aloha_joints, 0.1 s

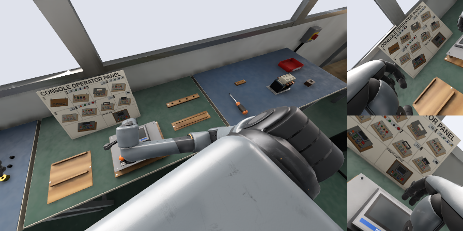R joints 16 20 -61 109 -13 -90 76, 456 -6 113, 1 -1 -100, 98 -18 1, 67, tips 17 4 123, 27 88 124, 6 88 125, -16 88 121. L joints 49 129 -72 138 109 -22 -9, 419 393 291, 0 0 -100, -91 42 0, 19, tips 18 -21 108, 26 -70 109, 6 -44 75, -13 -40 67. Torso joints 824. Base. Head -33 57. Camera 108 -38 715, 46 -29 -84, -54 -84 0
[0.861, 2.258, -1.261, 2.401, 1.897, -0.376, -0.161, 0.20, 0.018, -0.021, 0.108, 0.026, -0.070, 0.109, 0.006, -0.044, 0.075, -0.013, -0.040, 0.067, 0.280, 0.349, -1.067, 1.901, -0.234, -1.563, 1.332, 0.70, 0.017, 0.004, 0.123, 0.027, 0.088, 0.124, 0.006, 0.088, 0.125, -0.016, 0.088, 0.121, 0.824, 0.000, 0.000, 0.000, -0.570, 1.000]

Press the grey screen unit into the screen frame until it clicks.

[0.860, 2.260, -1.261, 2.403, 1.896, -0.374, -0.161, 0.20, 0.018, -0.022, 0.108, 0.026, -0.070, 0.109, 0.006, -0.044, 0.074, -0.013, -0.040, 0.067, 0.279, 0.350, -1.067, 1.900, -0.235, -1.563, 1.332, 0.69, 0.017, 0.005, 0.123, 0.027, 0.087, 0.125, 0.006, 0.088, 0.125, -0.017, 0.088, 0.121, 0.824, 0.000, 0.000, 0.000, -0.569, 1.000]
